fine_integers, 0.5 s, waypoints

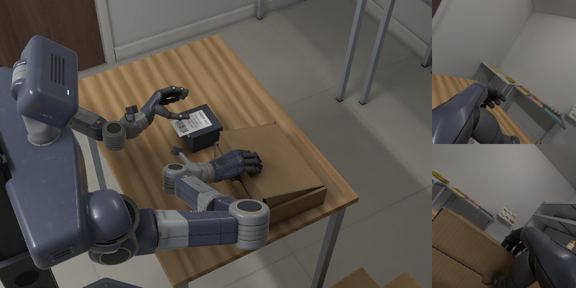R 529 -24 114, 63 -4 -78, 78 -5 63, 55, tips 15 14 124, 21 84 126, 4 84 125, -13 83 122, -27 81 109. L 466 235 183, 91 -35 -21, -39 -89 -23, 70, tips 15 -4 125, 21 -89 126, 4 -89 126, -13 -89 122, -28 -91 108. Base. Camera -40 -885 1380, 32 58 -75, 88 -48 0
52939,-2430,11402,18807,17655,6226,5525,1487,1352,12411,2070,8375,12562,408,8380,12533,-1291,8251,12172,-2731,8055,10944,46632,23532,18262,22773,-7108,19191,6987,1531,-389,12461,2140,-8872,12567,383,-8880,12562,-1297,-8917,12160,-2763,-9131,10821,0,0,0

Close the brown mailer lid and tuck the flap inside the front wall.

52067,-2453,10973,20658,19418,3828,6626,1475,626,12504,2083,9088,12539,415,9061,12506,-1293,8936,12170,-2730,8744,10946,46657,23540,18251,22783,-7121,19188,6976,1535,-472,12462,2136,-8892,12566,390,-8878,12562,-1294,-8937,12160,-2753,-9092,10821,-4,19,2
